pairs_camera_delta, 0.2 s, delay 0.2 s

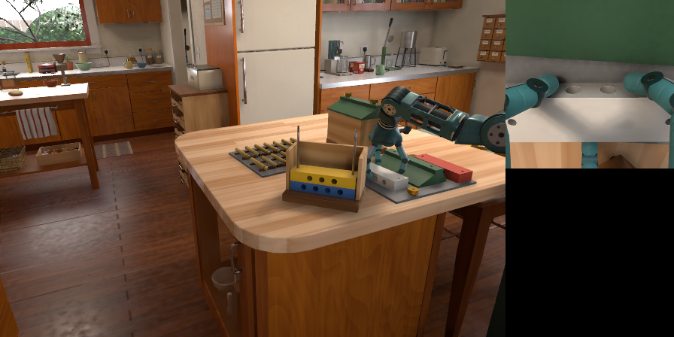R 404 7 1131, 3 93 37, -6 37 -93, 75, tips 0 -43 153, 40 23 153, -42 24 152. Base. Camera 1377, -3 -93 -37

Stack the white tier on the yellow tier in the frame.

position x=+0 y=-2 z=-1 grip=-22 thumb thumb_x=+0 thumb_y=+11 thumb_z=-3 index index_x=-15 index_y=-9 index_z=-4 middle middle_x=+17 middle_y=-9 middle_z=-3 | base forward=+0 left=+0 turn_left=+0.0
